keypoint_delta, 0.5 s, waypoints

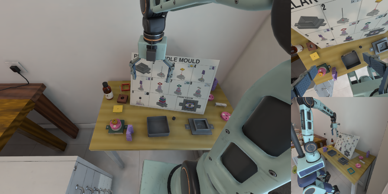R 25 362 403, 0 100 0, 99 0 -13, 138. Base. Camera 621, 0 77 64, 100 0 0

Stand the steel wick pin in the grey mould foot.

R501500499499499501499500501 B505507500
